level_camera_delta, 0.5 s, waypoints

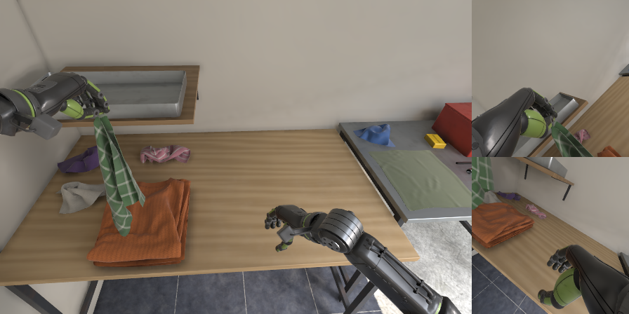R 111 589 375, -27 96 1, -26 -9 96, 50, tips 15 14 125, 21 79 126, 4 79 126, -13 79 122, -28 81 109. L -281 272 463, 17 81 57, -22 59 -78, 0, tips 16 -51 119, 23 -55 125, 4 -57 126, -13 -51 122, -28 -53 109. Base. Camera 777, 1 65 76, 100 -1 0

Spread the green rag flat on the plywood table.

R501500500500500500499t500500500i500500500m500499500r500500500l501500500 L503500500500500500500t502485492i497516493m501508496r500499500l500499500 B532422500
